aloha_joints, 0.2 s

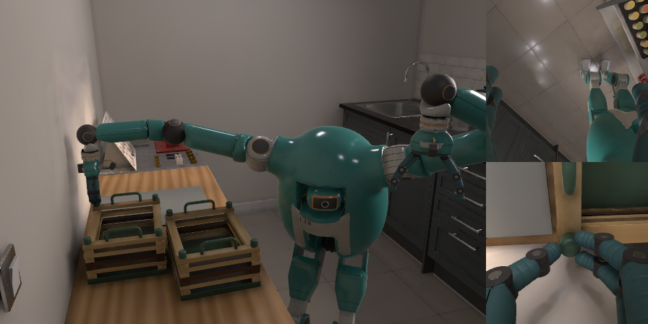R joints 75 105 -67 39 113 -91 -83, 344 -770 961, 2 1 -100, 79 62 2, 12, tips 0 -14 145, 12 15 147, -12 16 147. L joints 140 92 -77 103 -58 115 -41, 399 313 1169, 0 0 -100, 0 -100 0, 126, tips 0 75 145, 12 -74 147, -12 -74 147. Torso joints 412. Base. Camera 1432 306 1552, -87 -39 -31, -41 91 -2
[2.437, 1.602, -1.339, 1.797, -1.011, 2.006, -0.716, 1.00, 0.000, 0.075, 0.145, 0.012, -0.074, 0.147, -0.012, -0.074, 0.147, 1.301, 1.836, -1.174, 0.681, 1.980, -1.585, -1.443, 0.10, 0.000, -0.014, 0.145, 0.012, 0.015, 0.147, -0.012, 0.016, 0.147, 0.412, 0.000, 0.000, 0.000]

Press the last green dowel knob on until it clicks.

[2.437, 1.602, -1.339, 1.798, -1.011, 2.006, -0.716, 1.00, 0.000, 0.075, 0.145, 0.012, -0.074, 0.147, -0.012, -0.074, 0.147, 1.299, 1.837, -1.175, 0.683, 1.982, -1.584, -1.443, 0.15, 0.000, -0.018, 0.145, 0.012, 0.019, 0.147, -0.012, 0.019, 0.147, 0.412, 0.000, 0.000, 0.000]
